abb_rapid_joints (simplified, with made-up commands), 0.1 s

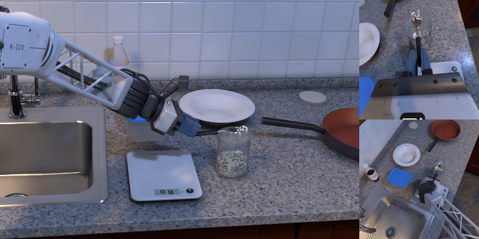R joints -59 -33 73 84 -78 47 -70, 502 531 1033, 86 4 -51, 4 -100 0, 12. Camera 273 -687 1694, 14 88 -46, 99 -14 4
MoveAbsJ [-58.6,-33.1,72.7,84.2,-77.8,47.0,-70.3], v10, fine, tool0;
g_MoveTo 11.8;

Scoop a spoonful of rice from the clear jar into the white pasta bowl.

MoveAbsJ [-58.6,-33.1,72.7,84.1,-77.7,47.0,-70.4], v10, fine, tool0;
g_MoveTo 0.0;
